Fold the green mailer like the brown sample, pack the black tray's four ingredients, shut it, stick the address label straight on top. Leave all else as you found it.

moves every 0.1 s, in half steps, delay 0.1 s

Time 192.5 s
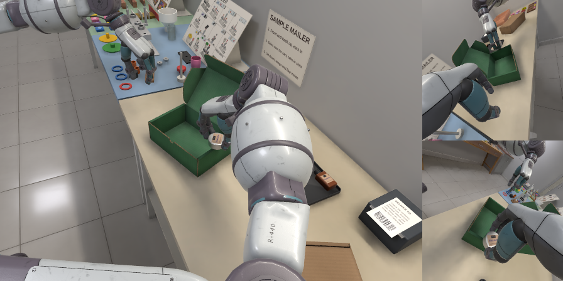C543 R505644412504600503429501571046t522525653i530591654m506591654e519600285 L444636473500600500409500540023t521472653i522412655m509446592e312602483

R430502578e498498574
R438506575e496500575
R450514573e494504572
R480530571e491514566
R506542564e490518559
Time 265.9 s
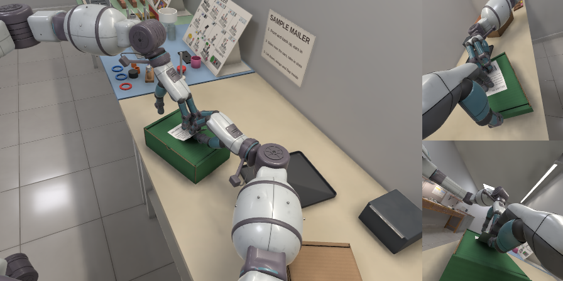C543 R495647416440562551463422551000t522551652i530567654m506570653e513630270 L475648437493600506416491553078t521491653i530392655m506394655e351600481

R498498504t500499500i501500500m500501500 L500510500i500501500
R497498505i500501500e498510501
R497498505t500499500i500501500m500501500e497516503
R498498504t500499500i500501500m500501500e496514501 Lm500492501
R500496503t500498500i500501500m500502500e496512501 Lm500491501
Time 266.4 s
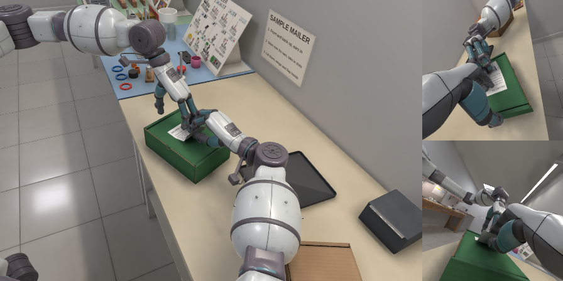C543 R495647416440562551463422551000t522550652i530568655m506572653e513632271 L475648437493600506416491553078t521491653i530393655m506394654e351600481

R510494494t500493500i500506500m500505500e495514497
R524490479t500486501i500510500m500509501e492516488
R535490470496498493500t500482500i500512500m500512501e495504483
R538492464489496481500t500480499i499512500m500513501e502486487 Lm500499501
R538492464483494472500t501482498i499510500m500511500e506474489 Lm500503501
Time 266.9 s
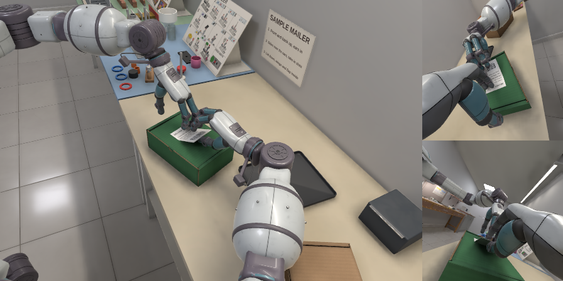C543 R499644412442565549459425552027t520534653i530580655m506583654e512634269 L475648436493600505416491554082t521491653i530393655m506384654e351600481

R536494463481494469500t502486499m500506500e511464491 Lm499506501
R536496463481494469500m500501500e512454492 Lm499507501
R533496465481494469500t501498500m500498500 Lm499509501
R532500469482494473500t500502501 Lm500508501
R526512475486496478500t500504501m500498500
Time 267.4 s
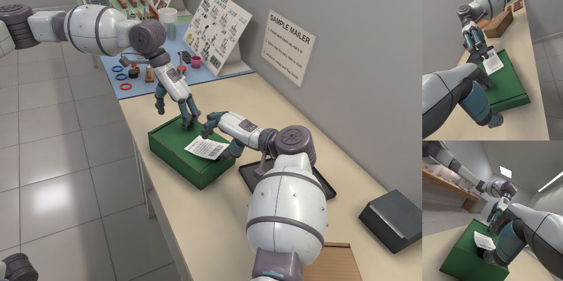C543 R509644402460584536440446559051t522517652i530588655m506590654e514625267 L475648436493600505416491554080t521491653i530393655m505390655e351600481

R518528484490496485500t500506501 Lm501504501
R509540492t499506501
R503544500t499506501e497510497
R501538502t499505500e497508497 Lm500501500
R500522503t500505500 L508508493m500498500
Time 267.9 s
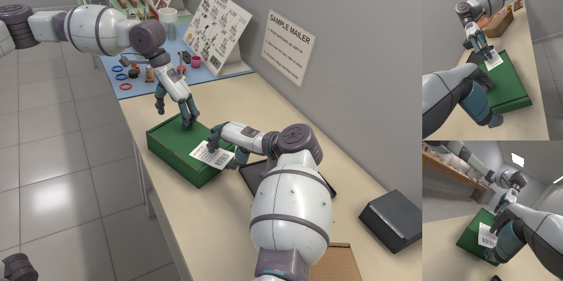C543 R513652398468591528433458561044t522524653i530588655m506588654e514624266 L475649437493600505416491553076t521491653i530393655m506397655e351600481

R500514503i500499500 L523510480m500497500
R501514502t500501500i500501500 L535510470m500496500
L539508466m500495501
Rt500499500m499500502 L538508467i500496500m500494501e545494487
L539508469m500494501e546492486
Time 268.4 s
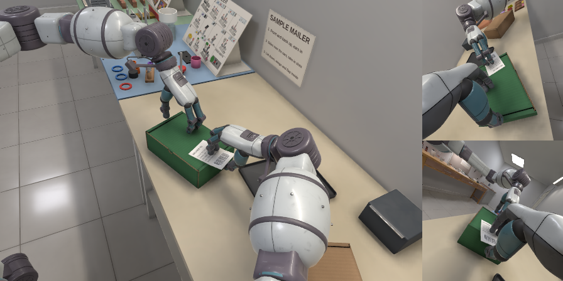C543 R513653398468590529433457560040t521528653i530589655m506589654e514624266 L482649430492600505416490553075t521491653i530396655m506397654e361600479

Ri500499500 L538508467i500496500m500493501e543496486
L536508468i500497500e545498485
Rm500499501 L520508469m500493501e530498489
L496510469e510498496
Rm500498501 L479510467i500494500m500494501
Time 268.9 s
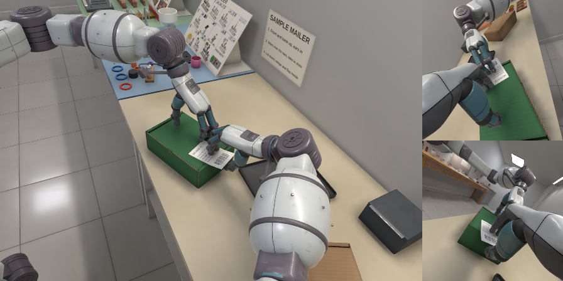C543 R513653398468590529433457560040t521528653i530588655m506589654e514624266 L489648423492599506416490553076t521491653i529396655m506394654e368599476

L472510471
L468510485
L464510508i500501500m503499501
L463510527i500502500
Rm500495500 L464510534m502505500e462498512
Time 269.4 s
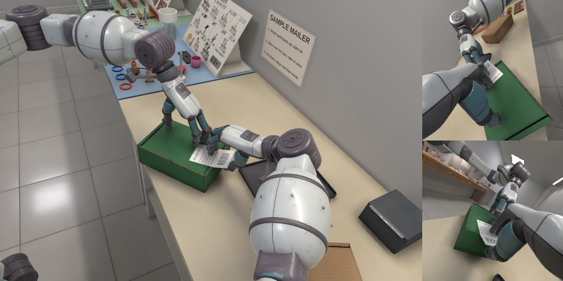C543 R513653397468590529433456560041t521528653i530588655m506591655e514625266 L481648419493600506416491553083t521491653i529391655m506385655e361599479

L464510537m501507500e460496512
L462510536m500508500e457500511
Rm499494500 L464510537m500508500e458502510
Rm499494499 L464510537m499507500e460502509
L464510537m499506500e461502507
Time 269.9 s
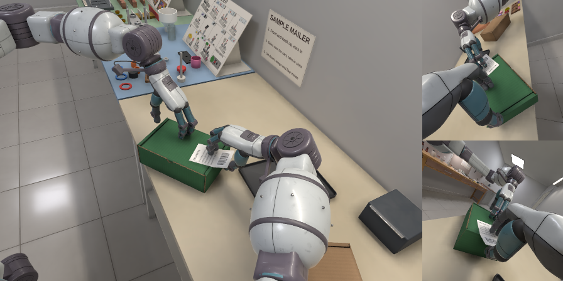C543 R513653398468590529433456560041t521528653i530588655m506590655e514625266 L472649427493600506416491554079t521491653i529392655m507391654e349600482

L464510537e458500507
Rm500494499 L473508529i500501500
hold
Rm500493499 Li501503500m500502501
Lm500501501
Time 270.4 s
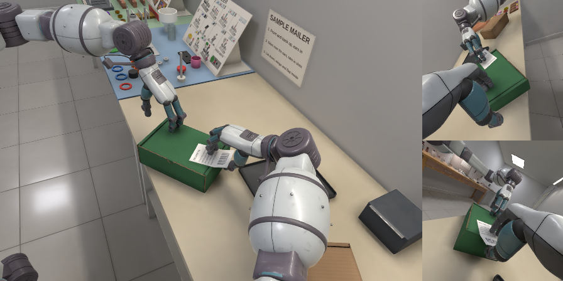C543 R513653398468590529433457560040t521528653i530588655m506589655e514624266 L465649433493600505416491554078t521491653i529391654m506395654e342600483

Ri500501500
R504510502t500496500i500504500m499497499 L498508504i500501500m499500501
R506504500t500493500i500507500m499501499 L498504504i499500500m499499501
R506496498t500490500i500510500m499506499 L501502504
R506486498t500489500i500511500m500511499 L501498504i500499500m500499501
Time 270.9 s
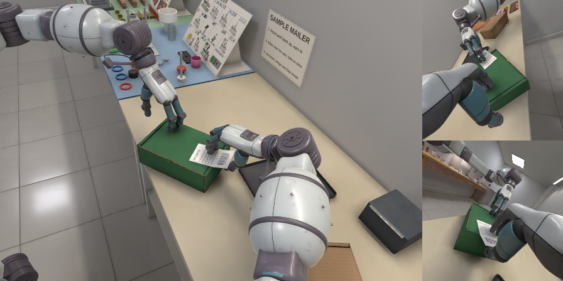C543 R513653398468590529433457560046t521524653i530592655m505590655e514624266 L465648433492600505416491554077t521491653i530394654m506394655e342600483

R505476496t500489500i500511500m500515500 L498496501
R506472495t500491500i500509500m501512500 L498494501m500498500
R509468492i500505500 L494482505
R512464489e502480490 L483464515m500499499
R512462487 L476454524
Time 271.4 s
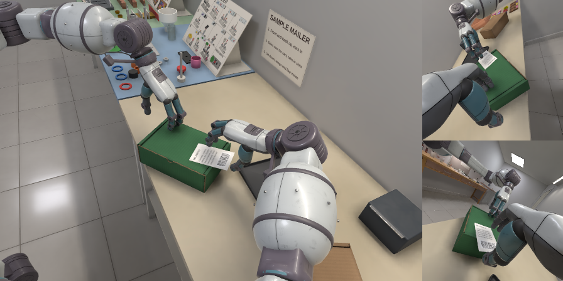C543 R515647396468591528433458561076t521510653i530607655m506607654e514622265 L465646434491599506416490553078t521491653i530393654m506393655e342598483

R512462487 L474452531
R514462488 L472452538e470478502
R514462488 L472452543e467476502
R514460488 L470452548e464480502
R514462488 L469452546
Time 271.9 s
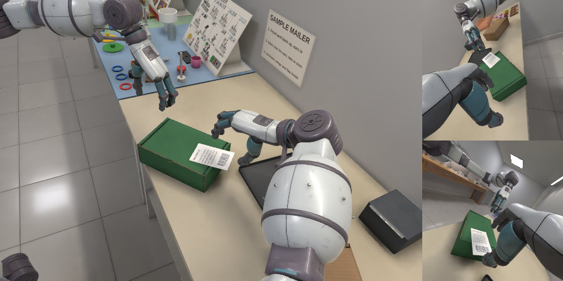C543 R519636393468591528433458561077t521509653i530607655m506607654e515617264 L458633443491599506416490553078t521491653i530393654m506393654e334593483

R511472491 L477464534
hold
L500500503
hold
hold
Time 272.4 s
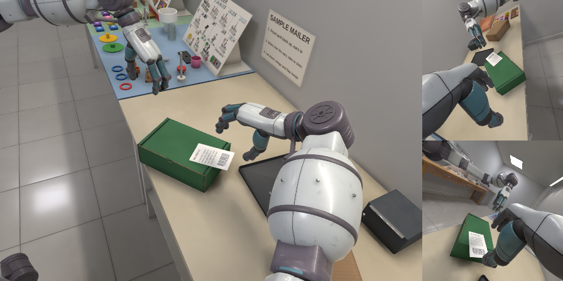C543 R521630391468591528433458561077t521509653i530607655m506607654e515615264 L453626450491599505416490553078t521491653i530393654m506393654e329591484

Re500486494
Re502470490
R500498500e502464490
Re502466493
Re502464493
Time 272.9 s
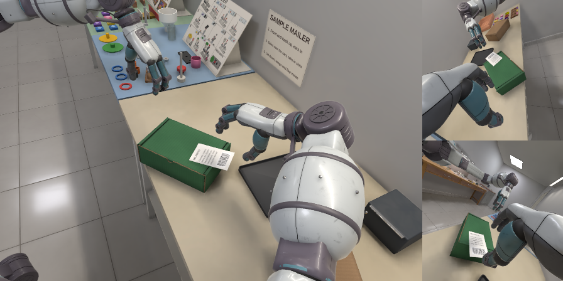C543 R521631391468591528433458561077t521509653i530607655m506607654e516610263 L453626450491599506416489553078t521491653i530393654m506393654e329591484

Re502462493 L500500500
Re501464492
Re500466494
hold
hold
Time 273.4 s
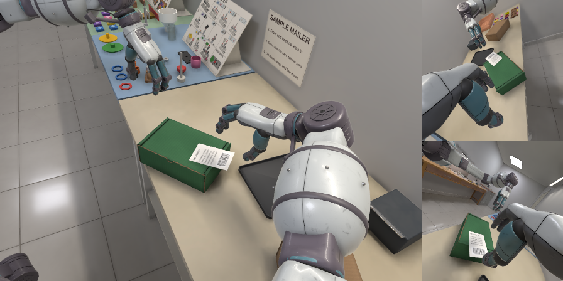C543 R521631391468591528433458561077t521509653i530607655m506607654e516601261 L453626450491599506416489553078t521491653i530393654m506393654e329591484

hold
hold
R503510503505490506500t500503500i500498500m500498501 L501518470500492500500
R504520505509480513500t500506500i500495500m500494501 L501534441500486500500
R504528507509474516500t500509500i500491500m500491500e506544553 L502542426500484500500e503502500
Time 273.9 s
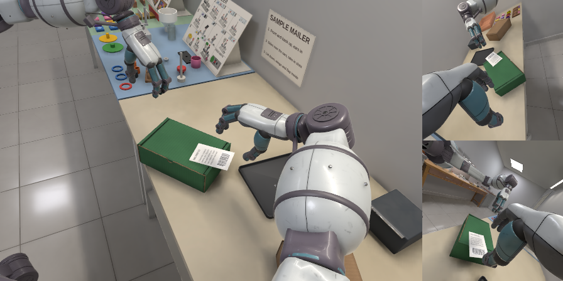C543 R521632391462588529431452555073t521512653i530605655m506605655e517603265 L453629444491599505413489549078t521491653i530393654m506393654e329592484

R505526509509474516500t500511500i500490500m500489500e505554560 L502540426500482500500e506500500
R505526509509476516500t500510500i500489500m500490500e503558561 L500538428499482498500e510502499
R505526509508476515500t500506499i500496499m500498499e500556564 L499538429499484498500
R502528509506478513500t500497500i500499500m500499500e497552561 L500538436500486500500
R502528509505480512500t500499500i500498500m500498500 L501540446500488500500
